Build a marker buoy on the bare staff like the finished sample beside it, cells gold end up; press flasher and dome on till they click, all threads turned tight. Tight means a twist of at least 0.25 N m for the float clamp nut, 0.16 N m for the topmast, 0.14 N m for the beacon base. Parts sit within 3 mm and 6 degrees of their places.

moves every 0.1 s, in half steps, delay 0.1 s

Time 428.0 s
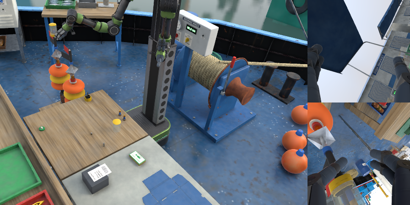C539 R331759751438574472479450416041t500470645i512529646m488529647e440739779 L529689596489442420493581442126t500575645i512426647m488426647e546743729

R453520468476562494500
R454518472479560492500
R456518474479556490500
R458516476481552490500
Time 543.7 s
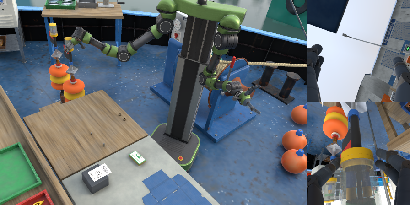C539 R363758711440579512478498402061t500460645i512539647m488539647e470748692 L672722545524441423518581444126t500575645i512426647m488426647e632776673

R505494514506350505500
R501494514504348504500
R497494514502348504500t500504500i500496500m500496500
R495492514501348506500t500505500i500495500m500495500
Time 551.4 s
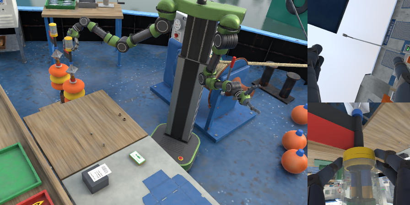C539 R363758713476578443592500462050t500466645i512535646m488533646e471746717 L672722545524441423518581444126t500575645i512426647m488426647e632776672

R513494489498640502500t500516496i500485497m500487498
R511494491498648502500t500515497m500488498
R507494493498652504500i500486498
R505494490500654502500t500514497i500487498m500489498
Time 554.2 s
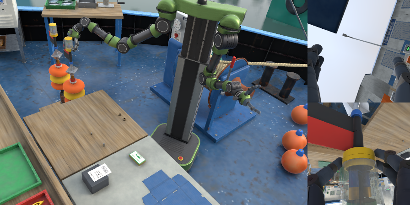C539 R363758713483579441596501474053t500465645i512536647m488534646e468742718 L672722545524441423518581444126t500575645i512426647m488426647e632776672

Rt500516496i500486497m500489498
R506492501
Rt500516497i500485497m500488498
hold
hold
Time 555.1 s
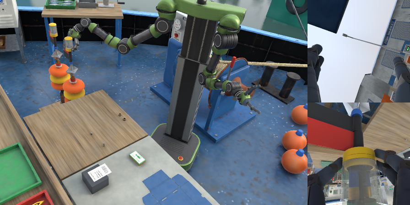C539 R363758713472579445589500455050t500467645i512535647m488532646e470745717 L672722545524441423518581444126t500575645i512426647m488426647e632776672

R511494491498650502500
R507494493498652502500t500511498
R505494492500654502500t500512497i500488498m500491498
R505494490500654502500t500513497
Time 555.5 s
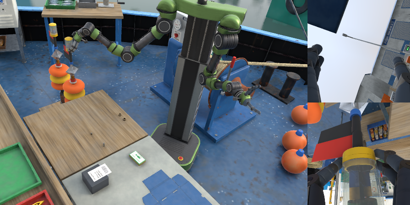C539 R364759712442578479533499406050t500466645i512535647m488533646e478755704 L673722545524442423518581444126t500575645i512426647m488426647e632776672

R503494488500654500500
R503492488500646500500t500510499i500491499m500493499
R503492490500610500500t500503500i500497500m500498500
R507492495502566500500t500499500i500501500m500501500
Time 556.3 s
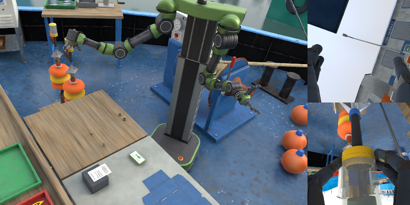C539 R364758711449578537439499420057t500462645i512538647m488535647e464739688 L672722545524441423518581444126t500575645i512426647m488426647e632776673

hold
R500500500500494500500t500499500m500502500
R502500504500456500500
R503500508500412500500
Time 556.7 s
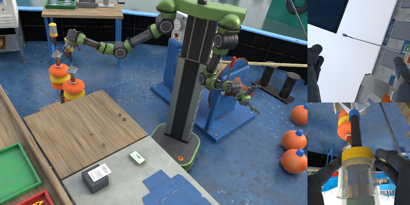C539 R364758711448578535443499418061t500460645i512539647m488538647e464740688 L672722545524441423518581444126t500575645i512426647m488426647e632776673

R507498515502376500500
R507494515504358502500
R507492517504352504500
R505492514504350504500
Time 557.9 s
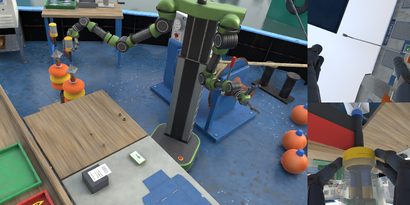C539 R363758713482578441596501472052t500466645i512536647m488533646e469743718 L672722545524441423518581444126t500575645i512426647m488426647e632776672

R513494491498620500500
R513494489498640502500t500516496i500484497m500488498
R511494489498648502500
R507494491498652502500t500515497i500485497
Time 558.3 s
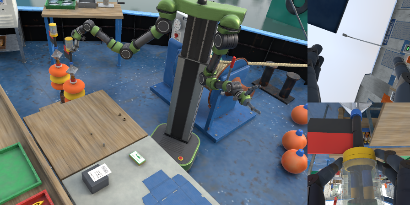C539 R364759712454579459566500425050t500467645i512535647m488533646e476753710 L673722545524442423518581444126t500575645i512426647m488426647e632776672

R505494492498654502500
R503494490500654502500
R503494490500654500500t500514497i500486497m500489498
R501492488500646500500t500510499i500490499m500492499
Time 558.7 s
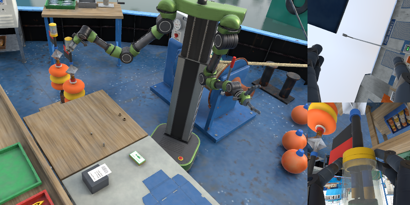C539 R363759712438578509483498401050t500467645i512535647m488533646e473751694 L672722545524442423518581444126t500575645i512426647m488426647e632776673

R503492490500610500500t500503500i500497500m500497500
R505492494502566500500t500499500i500501500m500501500
Rt500498500i500502500m500502500
Rt500497500i500504500m500503500
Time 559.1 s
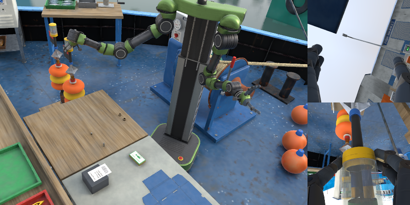C539 R363758711449578537441499420054t500464645i512536647m488534647e464739688 L672722545524441423518581444126t500575645i512426647m488426647e632776673

Rt500497500i500504500m500504500
Ri500502500
R504498498
R502498500500494500500
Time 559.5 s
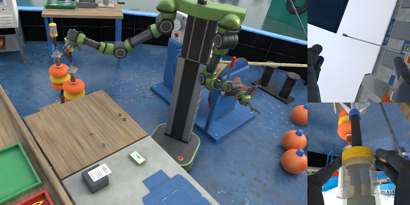C539 R364758711449578537439499420060t500461645i512539647m488537647e463739687 L673722545524442423518581444126t500575645i512426647m488426647e632776673

R504500504500462500500
R505500508500424500500
R507498511502394500500
R507494513502378502500
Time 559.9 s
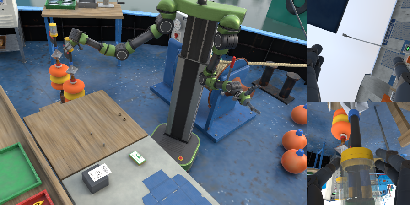C539 R363759711442579520465498406060t500461645i512539647m488538647e470747691 L672722545524441423518581444126t500575645i512426647m488426647e632776673

R507492513504372502500m500501500
R505494512504368502500t500499500
R503494512504368504500
R501496512504368504500m500501500
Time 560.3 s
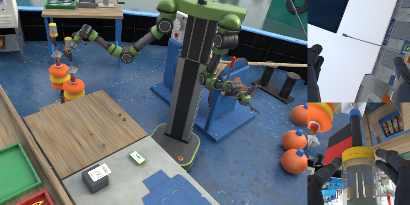C539 R364758712441579484524499403061t500461645i512539647m488538647e476754699 L673722545524441423518581444126t500575645i512426647m488426647e632776673

R499496514502368504500
R497494514502374504500t500504500i500496500m500496500
R497492512499406506500t500510500i500489500m500492500
Rt500503500i500498500m500498500
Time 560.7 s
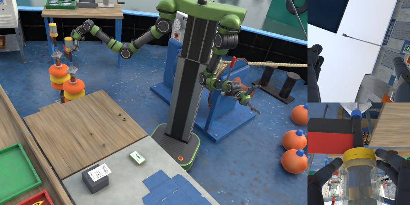C539 R363759712463579451580500440058t500462645i512538647m488537647e475752711 L672722545524441423518581444126t500575645i512426647m488426647e632776673

Rt500506499i500495499m500496499
Rt500511498i500491498m500492499
Rt500515497i500487497m500489498
hold
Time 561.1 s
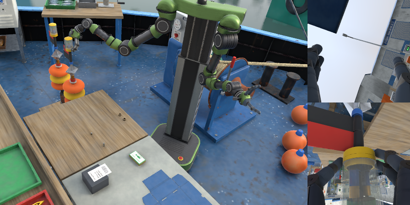C539 R363758712470578445589501454051t500466645i512536647m488533646e473748715 L672722545524441423518581444126t500575645i512426647m488426647e632776672

Rt500516496i500484497m500487498
hold
hold
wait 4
R504496502
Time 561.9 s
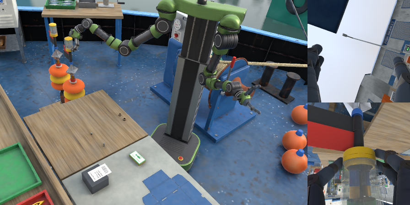C539 R363758713470578445589501454050t500467645i512536647m488533646e473748715 L672722545524441423518581444126t500575645i512426647m488426647e632776672

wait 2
R506496503500506500500t500518496i500483497m500486497
R506496503500512500500
R506496501500520500500
R506496501500526500500
R506496499500532500500
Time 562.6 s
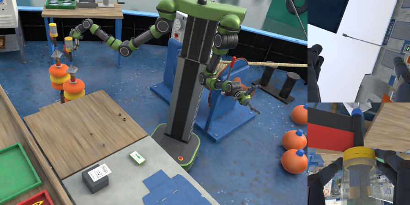C539 R363758713466578448584501446050t500467645i512535647m488533646e474750714 L672722545524441423518581444126t500575645i512426647m488426647e632776672

R506496499500536500500
R506496499500538500500
R506496501500538500500
R506496501500540502500
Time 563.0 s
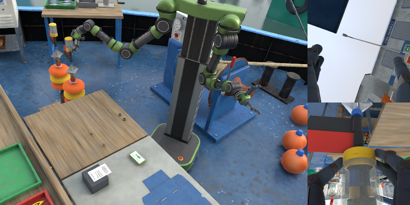C539 R364758712458578454574501433050t500467645i512536647m488533646e476752711 L672722545524442423518581444126t500575645i512426647m488426647e632776672

R506496499498540502500
R506496499498540500500
R506496499498540500500
R506496499500540500500
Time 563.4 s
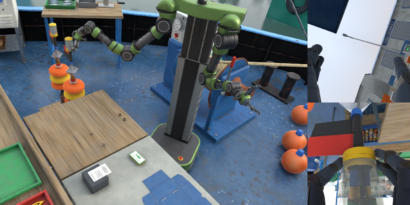C539 R364758712448578464557500418050t500467645i512535647m488533646e478755707 L672722545524442423518581444126t500575645i512426647m488426647e632776672

R506496499500538500500
R506496499500532500500
R504496500500524500500
R504496500500518500500
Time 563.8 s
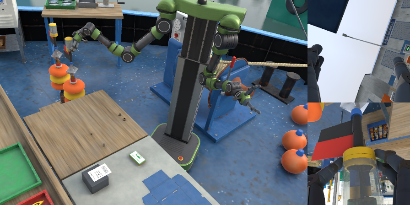C539 R364758712443578474542500409050t500467645i512535647m488533646e479756704 L672722545524442423518581444126t500575645i512426647m488426647e632776673

R504496500500514500500
R504496500500514500500
R504496498500514500500
R504496498498520500500
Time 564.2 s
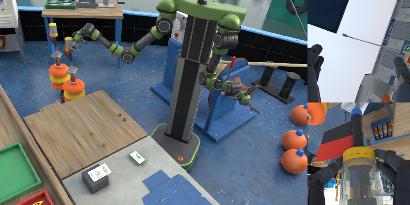C539 R364758712441578479535500406050t500467645i512535647m488533646e479756702 L672722545524441423518581444126t500575645i512426647m488426647e632776673

R504496498498528500500
R504496498498534500500
R504496498500538500500
R504496496500532500500
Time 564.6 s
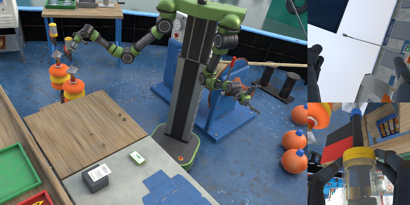C539 R364758712439578487521500402050t500467645i512535647m488533646e478756700 L672722545524441423518581444126t500575645i512426647m488426647e632776673

R506496499500524500500
R506496499500518500500
R504496500498514500500
R504496500498514500500
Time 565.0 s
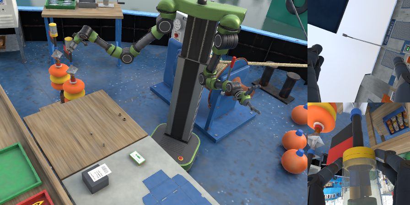C539 R364758712437578495508500400050t500467645i512535647m488533646e477755698 L672722545524441423518581444126t500575645i512426647m488426647e632776673

R504496500498514500500
R504496498500522500500
R504496498500528500500
R504496496500528500500
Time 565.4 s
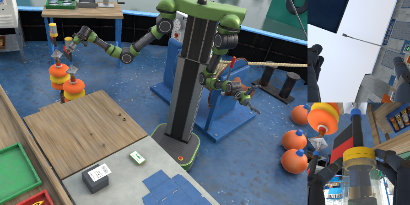C539 R364758712437578501499500400050t500467645i512535647m488533646e476754696 L672722545524441423518581444126t500575645i512426647m488426647e632776673

R504496498498522502500
R504496498498516502500
R504496498498514500500
R504496498500514500500
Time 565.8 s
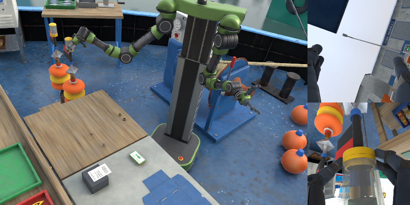C539 R364758712438578508486499401050t500467645i512535647m488533646e474752694 L672722545524441423518581444126t500575645i512426647m488426647e632776673

R504496500500516500500
R502496498498522500500
R502496498498528500500
R502496496498534500500
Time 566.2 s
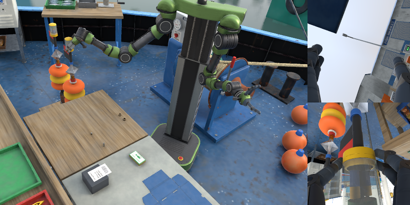C539 R364758712439578515476499403050t500467645i512535647m488533646e472750692 L672722545524441423518581444126t500575645i512426647m488426647e632776673

R504494496500536500500
R504494498500528500500
hold
hold
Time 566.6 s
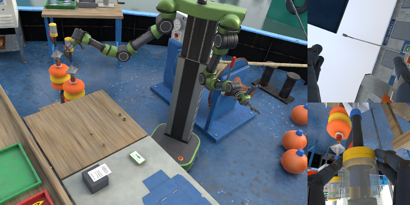C539 R364758712443578524461500408050t500467645i512535647m488533646e469746690 L672722545524441423518581444126t500575645i512426647m488426647e632776673

R504496500498502502500
hold
hold
Rt500514497i500487498m500489498
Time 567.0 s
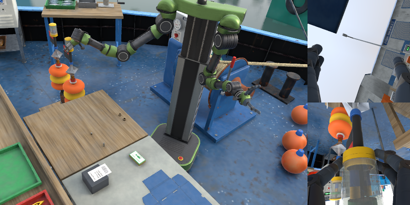C539 R364758712443578525460499408050t500467645i512535647m488533646e469746690 L672722545524441423518581444126t500575645i512426647m488426647e632776673

Rt500505499i500496499m500496499
Rt500499500i500501500m500501500
Rt500498500i500502500m500502500
Rt500497500i500503500m500503500
Rt500497500i500504500m500504500
Rt500494500i500504500m500506500
Rt500494500
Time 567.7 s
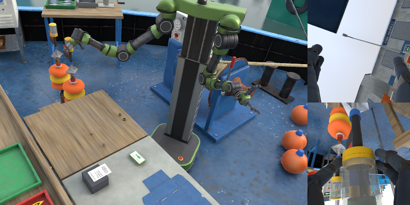C539 R364758711442578524460499408059t500462645i512539647m488537647e469746690 L673722545524441423518581444126t500575645i512426647m488426647e632776673

Rt500496501
Rt500499501
R504498502500494500500
R504498504500466500500t500501500
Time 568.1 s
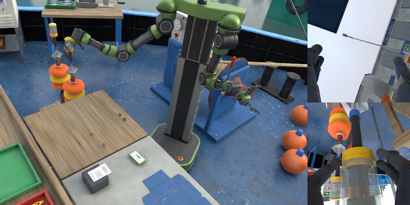C539 R364758711442578524460499408066t500457646i512541647m488540646e469746690 L672722545524441423518581444126t500575645i512426647m488426647e632776673

R503498506500434500500
R503496510502408500500
R503496512502394502500
R503494512504390502500
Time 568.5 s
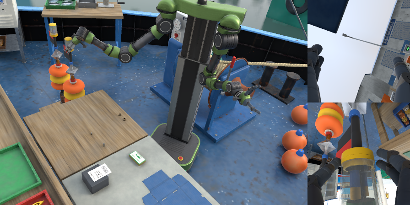C539 R364759712438579504492499400065t500458646i512541647m488540646e473751694 L672722545524442423518581444126t500575645i512426647m488426647e632776673

R503494512502388504500
R501494510502388504500
R499496510502386504500
R497496512502386504500
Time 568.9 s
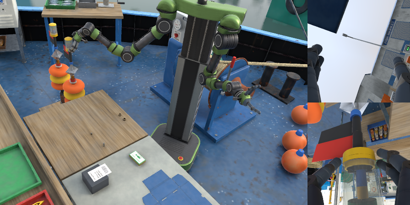C539 R364759712449579465555499417065t500458646i512541647m488541646e478755706 L673722545524441423518581444126t500575645i512426647m488426647e632776673

R497494512502392504500t500504500i500496500m500496500
R499492510500420504500t500512500i500488500m500488500
Rt500508500i500492500m500493500
Rt500504499i500497499m500497499
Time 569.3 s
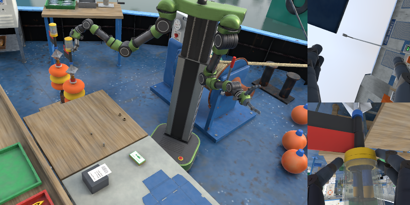C539 R363758713468578447586501449054t500464646i512536647m488535647e474750714 L672722545524441423518581444126t500575645i512426647m488426647e632776673

R504496500500492502500t500508498i500494499m500495499
Rt500515496i500488498m500489498
Rt500515496i500487497m500488498
Rt500518495i500483496m500484497
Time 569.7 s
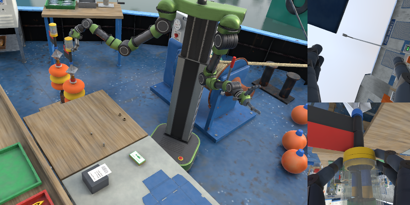C539 R363759712470578445589501454050t500467645i512535647m488534646e473748715 L672722545524442423518581444126t500575645i512426647m488426647e632776672

Rt500518496
Ri500483497
R504494502m500485497
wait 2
R504494502500506502500
R506494503500512502500
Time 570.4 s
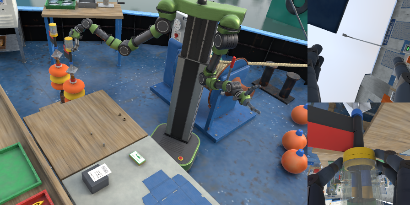C539 R363759713471578445589501454050t500467645i512535646m488533646e473748715 L672722545524441423518581444126t500575645i512426647m488426647e632776672

R506494501500520500500
R506496501500528500500
R506494499500532500500
R506494499500536502500
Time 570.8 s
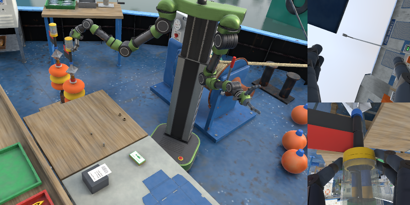C539 R363759713465578448583500445050t500467645i512535646m488533646e475751713 L672722545524441423518581444126t500575645i512426647m488426647e632776672

R506494499500538502500
R508494501500540502500
R508494501500540500500
R508494499500540500500
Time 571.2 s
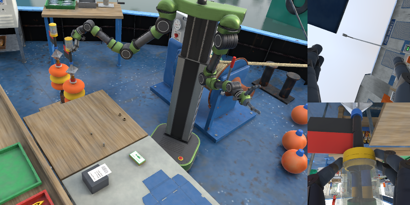C539 R364759713455578456571500429050t500467645i512535646m488533646e477754710 L672722545524441423518581444126t500575645i512426647m488426647e632776672

R506494499500540500500
R506494499500540502500
R506494499500540502500
R506494499500538500500
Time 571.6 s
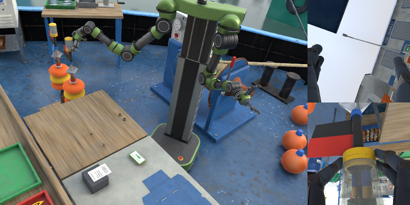C539 R364759712448578465556500417049t500467645i512534646m488533646e478755707 L672722545524441423518581444126t500575645i512426647m488426647e632776672

R504494498500530500500
R504494500500524500500
R504494500500518500500
R506494501500516500500
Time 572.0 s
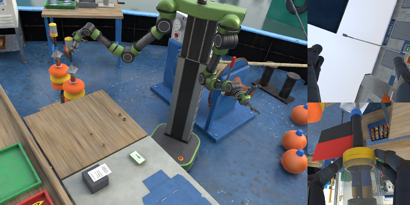C539 R364759712443578474541500409050t500467645i512534646m488533646e479756704 L672722545524441423518581444126t500575645i512426647m488426647e632776672

R506494501500514500500
R506494501500512502500
R504494500500512502500
R506494501500512500500
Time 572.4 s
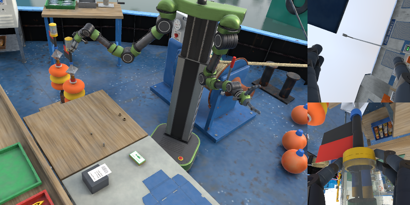C539 R364759712441578479534500406050t500467645i512534646m488533646e479756702 L672722545524441423518581444126t500575645i512426647m488426647e632776673

R506494501500514500500
R506494501500514500500
R504494500500514500500
R504494500500514500500
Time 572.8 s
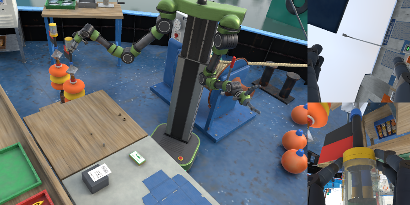C539 R364759712439578483526500404049t500467645i512534646m488533646e478756701 L672722545524441423518581444126t500575645i512426647m488426647e632776672

R504494498500520500500
R504494498500528500500
R506494499500528500500
R506494499500524500500
